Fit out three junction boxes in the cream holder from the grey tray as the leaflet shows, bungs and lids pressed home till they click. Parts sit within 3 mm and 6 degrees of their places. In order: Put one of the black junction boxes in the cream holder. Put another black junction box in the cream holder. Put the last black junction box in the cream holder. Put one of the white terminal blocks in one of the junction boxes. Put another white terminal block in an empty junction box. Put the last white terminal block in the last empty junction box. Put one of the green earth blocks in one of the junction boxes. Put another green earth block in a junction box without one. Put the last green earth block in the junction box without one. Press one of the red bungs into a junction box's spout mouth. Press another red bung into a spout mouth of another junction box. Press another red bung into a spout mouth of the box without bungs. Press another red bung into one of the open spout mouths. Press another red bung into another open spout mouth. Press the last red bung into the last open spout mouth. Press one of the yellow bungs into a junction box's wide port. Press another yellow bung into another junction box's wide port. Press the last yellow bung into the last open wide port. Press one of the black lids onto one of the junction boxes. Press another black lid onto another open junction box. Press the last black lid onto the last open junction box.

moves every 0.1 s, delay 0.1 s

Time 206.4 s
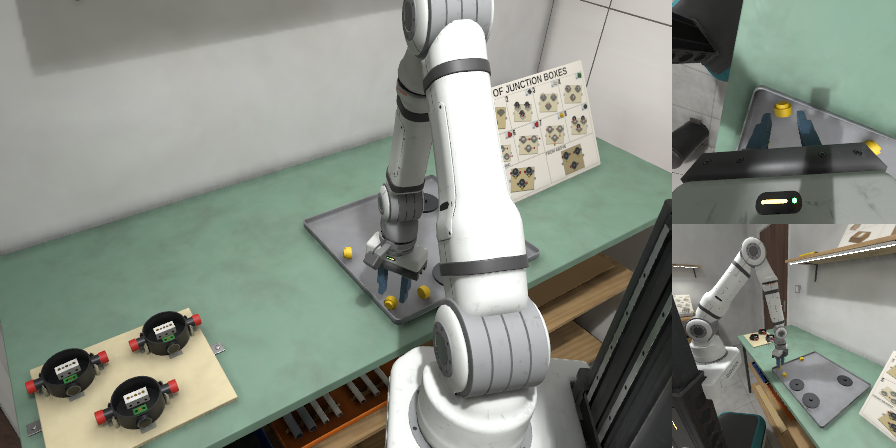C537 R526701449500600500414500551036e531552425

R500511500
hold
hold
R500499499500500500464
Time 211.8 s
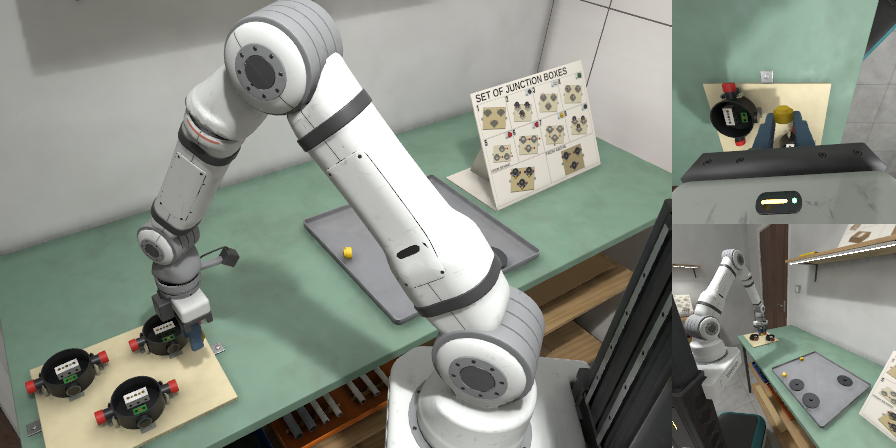C537 R434685407500600500563500422025e484550386

R476500489500480500500
R476499488500479500500
R476500489500479500500
R475500489500480500500
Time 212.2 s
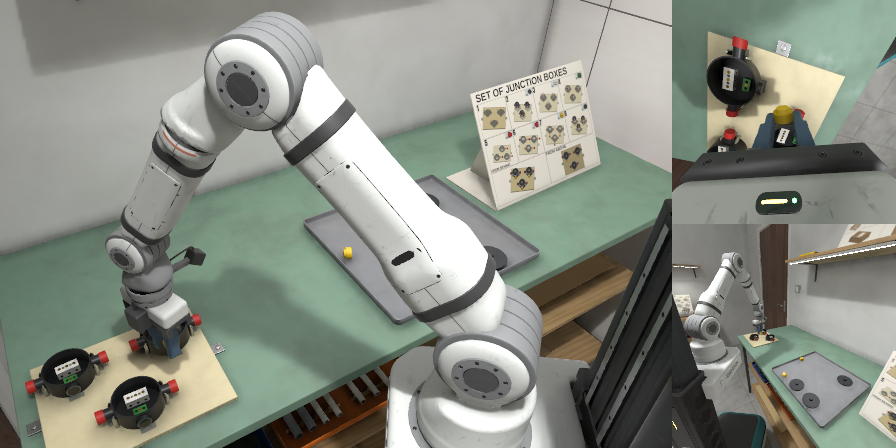C537 R423685401500600500585500447025e478554382

R475500489500480501500
R476499489500480501500
R476499489500480500500
R475500489500480500500
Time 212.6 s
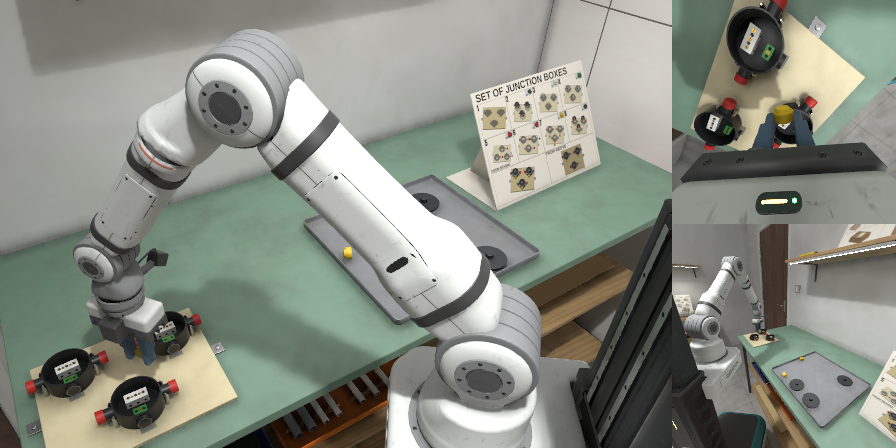C537 R413685397500600500596500473025e474558380

R475501489500480500500
R476500489500479500500
R476500488500479500500
R476501488500480500500
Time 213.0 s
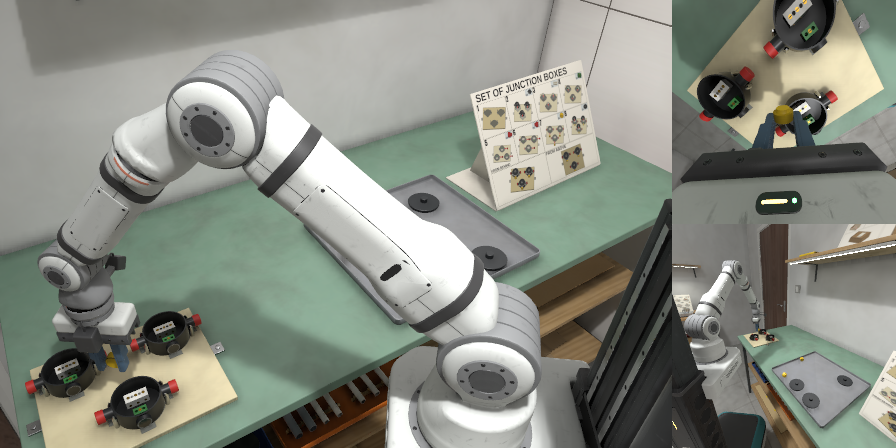C537 R403685392500600500600500502025e469562377

R476502489500480500500
R476503490500480500500
R477505490500480501500
R480510490500480501500
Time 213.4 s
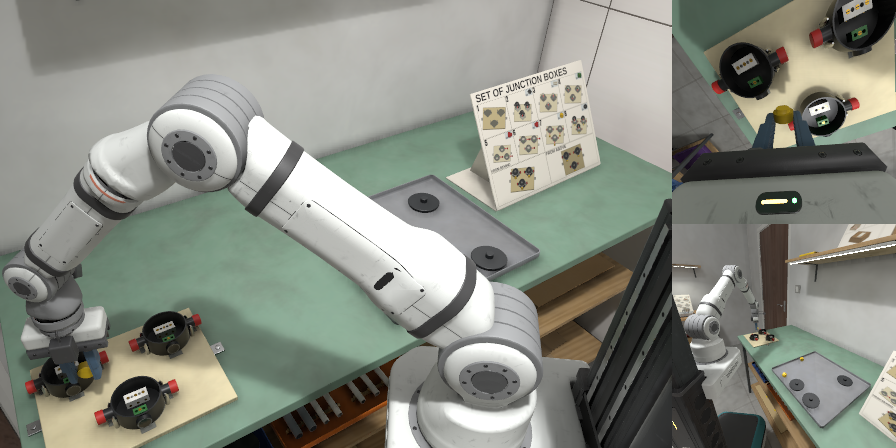C537 R394687388500600500595500530025e463568375

R485514493500481500500
R492511496500488500500
R497505499500495500500
hold
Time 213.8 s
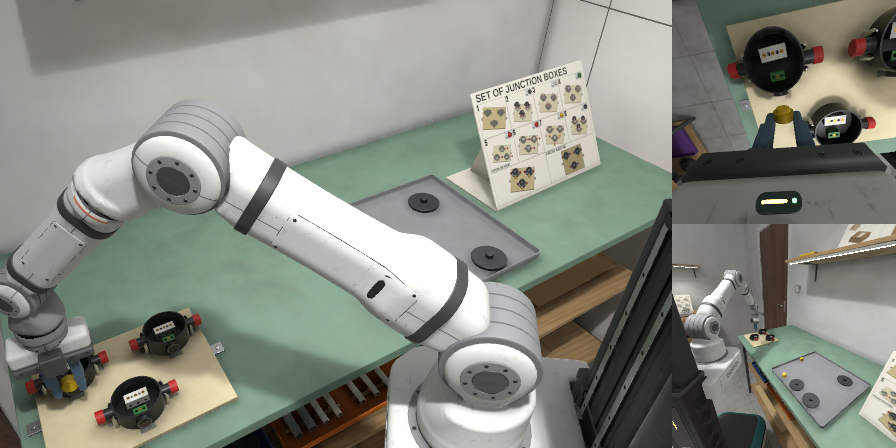C537 R389691386500600500588500547025e460573374

hold
hold
R501509500500495500500
R501519500500491500500
R500526500500493500500
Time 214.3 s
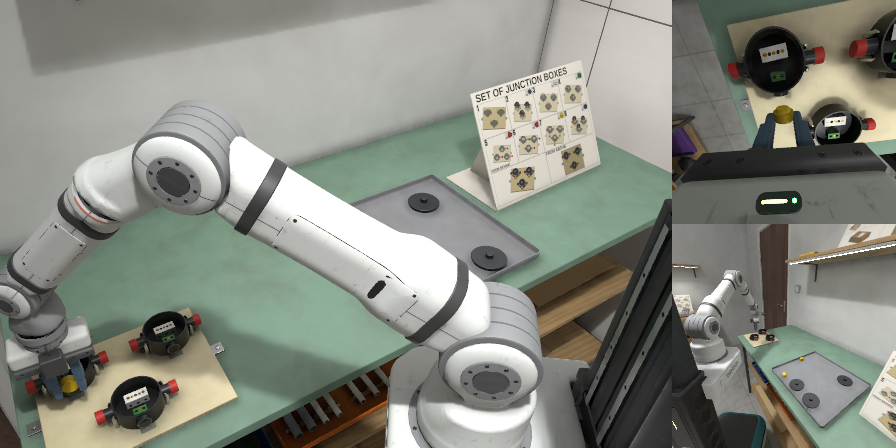C537 R390693386500600500586500551025e459575374

R499523500
R500513500
hold
R500500500
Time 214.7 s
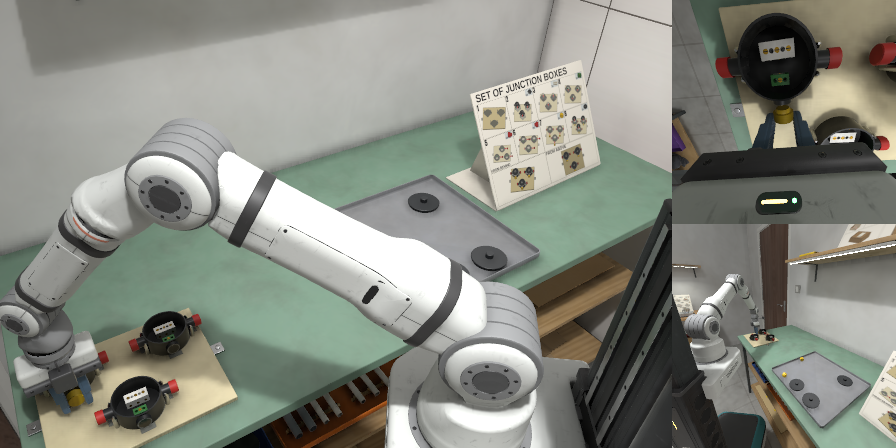C537 R389701386500600500584500554025e457579375

hold
hold
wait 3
R499500502
R497500504500501500500
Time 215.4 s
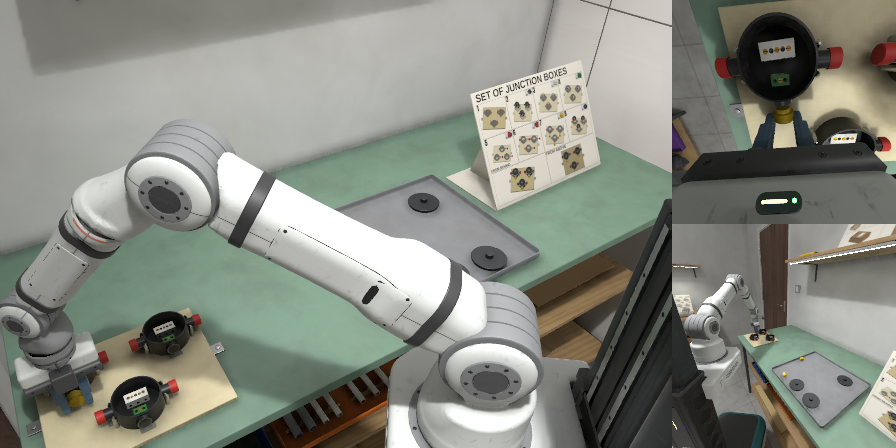C537 R389701386500600500584500554025e456579375

R497500505
R497500504
R498500504
R498500504
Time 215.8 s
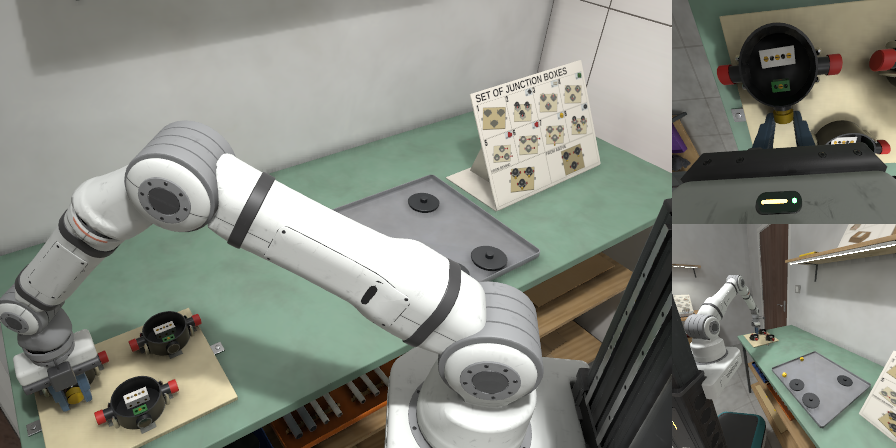C537 R388701388500600500585500553025e456580376

R498500504
R498500504
R497500505
R498500504
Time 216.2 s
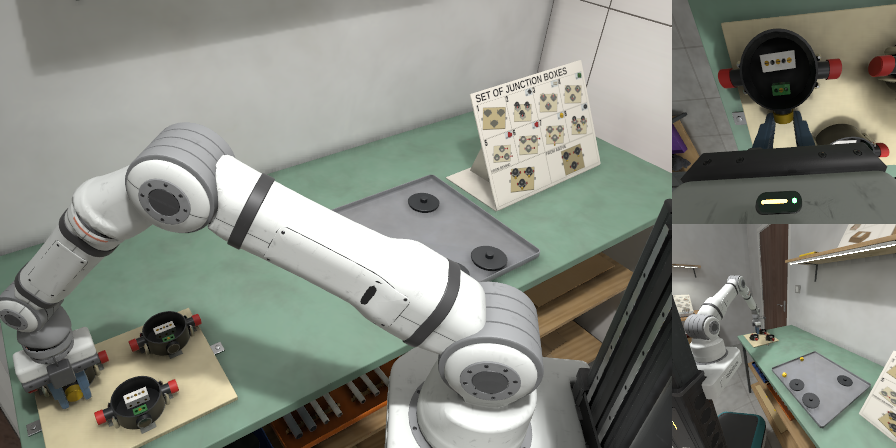C537 R387701389500600500585500553025e456581376

R499500502
R500500501
hold
hold
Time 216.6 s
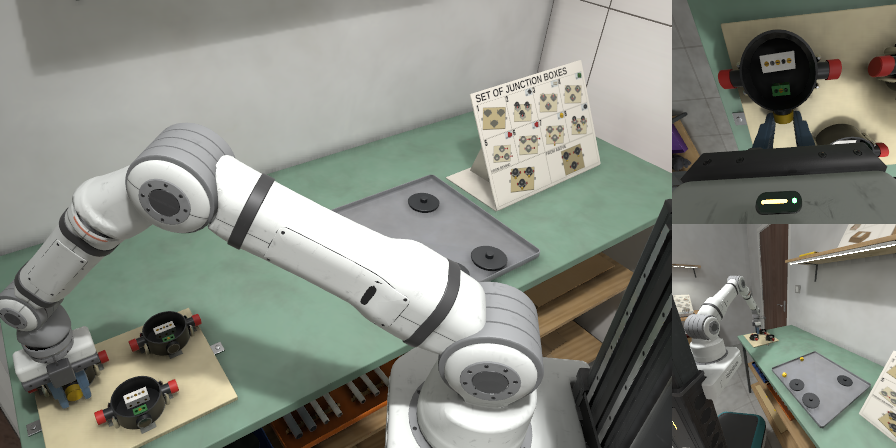C537 R388701389500600500585500553025e456581376

R500500501500499500510
R500500501500499500508
hold
hold
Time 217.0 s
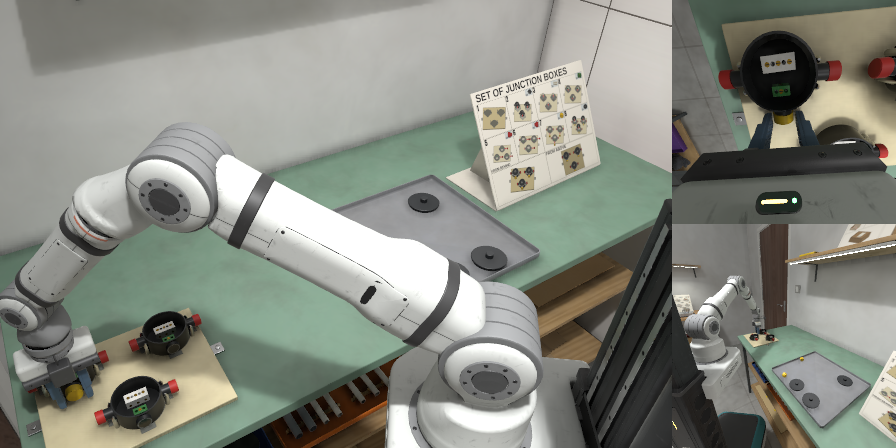C537 R387701389500600500584500554033e456581376

hold
hold
R500488500
R501475501500501500500
R510465504500505500500
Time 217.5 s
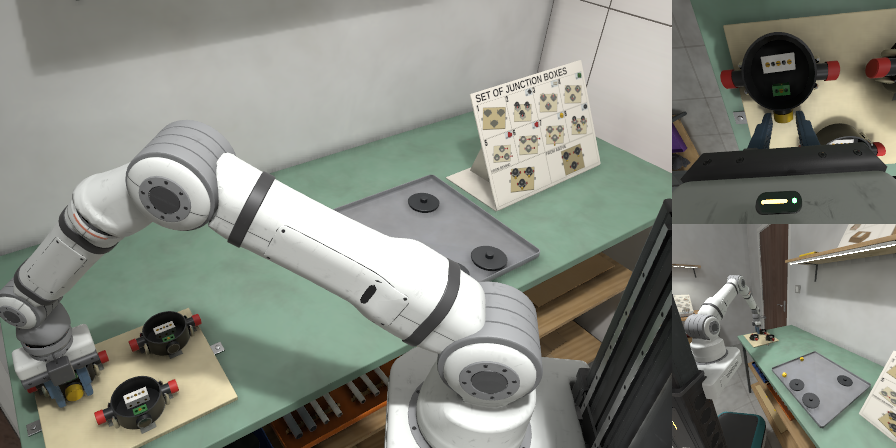C537 R387696389500600500585500553033e457578376

R521465509500509500503
R537473515500512500500
R548484520500514500500
R555494523500515500500
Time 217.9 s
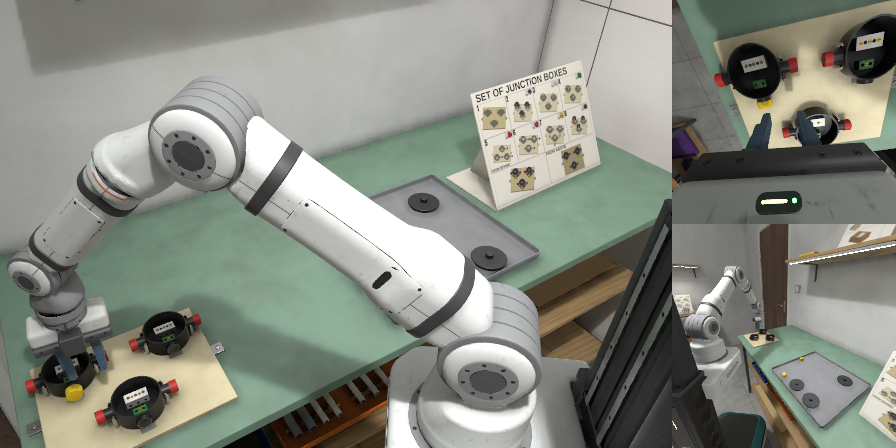C537 R401686395500600500592500540036e467564378

R556498523500515500500
R556500523500515499500
R556499523500515499500
R556500523500515499500
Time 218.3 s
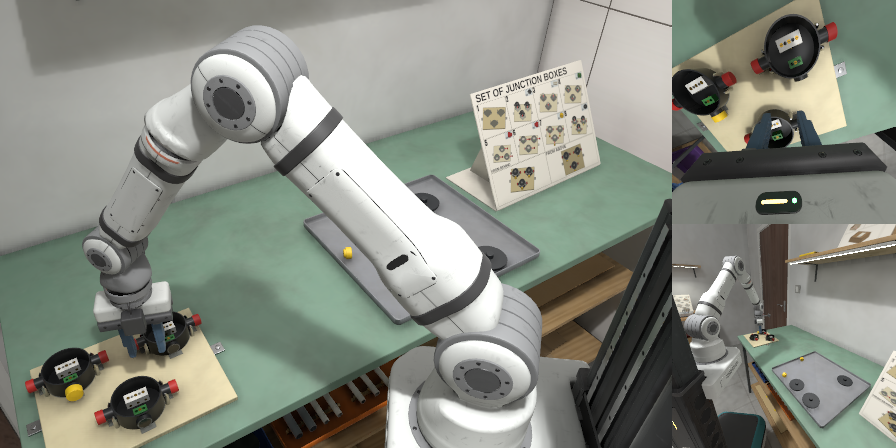C537 R423685404500600500598500519036e478555384

R557500523500515500500
R557500523500515500500
R556499524500515499500
R556500524500515499500
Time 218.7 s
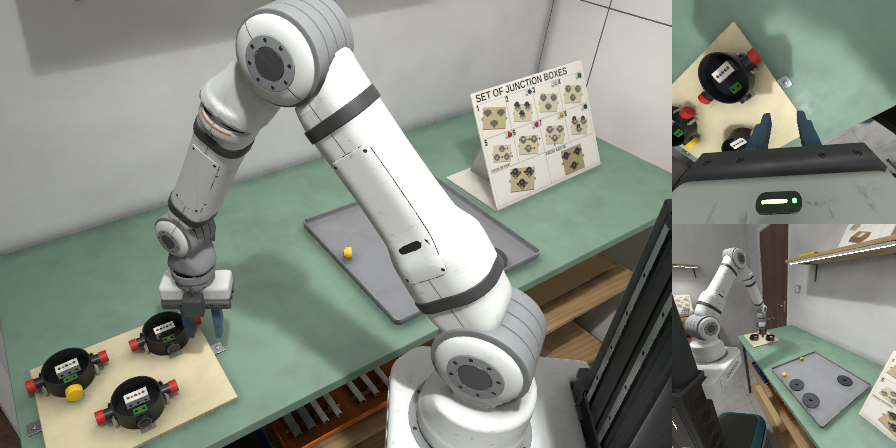C537 R446685414499600499600501498036e490548390

R556500523500515499500
R557500523500515500500
R556500524500515500500
R556500524500515499500
